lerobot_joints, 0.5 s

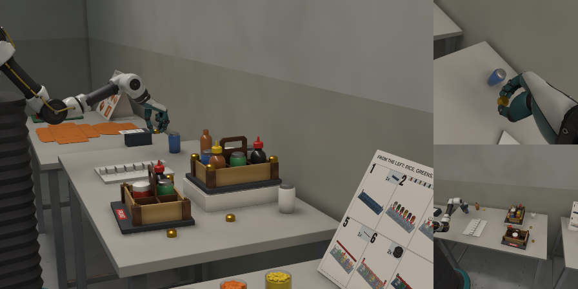R joints 31 1 80 1 -73 1, 606 -243 963, 0 0 -100, 100 -2 0, 19, tips 14 28 124, 24 60 126, 6 63 125, -10 41 57, -21 40 52. Torso joints 457. Base. Camera -455 -2311 1431, 53 82 -23, 83 -55 -2
{"j1.pos": 30.8, "j2.pos": 1.5, "j3.pos": 79.7, "j4.pos": 0.8, "j5.pos": -73.3, "j6.pos": 0.6, "grip.pos": 20, "thumb_x.pos": 14.1, "thumb_y.pos": 27.6, "thumb_z.pos": 124.1, "index_x.pos": 24.4, "index_y.pos": 60.4, "index_z.pos": 126.2, "middle_x.pos": 5.7, "middle_y.pos": 62.7, "middle_z.pos": 125.0, "ring_x.pos": -9.9, "ring_y.pos": 41.5, "ring_z.pos": 57.0, "little_x.pos": -21.4, "little_y.pos": 40.1, "little_z.pos": 52.0, "t1.pos": 457.0, "forward.pos": 0.0, "left.pos": 0.0, "turn_left.pos": 0.0}

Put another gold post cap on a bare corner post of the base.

{"j1.pos": 21.1, "j2.pos": 13.3, "j3.pos": 90.4, "j4.pos": -7.6, "j5.pos": -80.9, "j6.pos": 33.3, "grip.pos": 4, "thumb_x.pos": 16.4, "thumb_y.pos": 44.1, "thumb_z.pos": 119.2, "index_x.pos": 22.5, "index_y.pos": 50.7, "index_z.pos": 123.1, "middle_x.pos": 5.5, "middle_y.pos": 55.8, "middle_z.pos": 122.3, "ring_x.pos": -10.6, "ring_y.pos": 42.1, "ring_z.pos": 56.6, "little_x.pos": -21.6, "little_y.pos": 41.5, "little_z.pos": 50.7, "t1.pos": 457.0, "forward.pos": 0.0, "left.pos": 0.3, "turn_left.pos": 0.0}
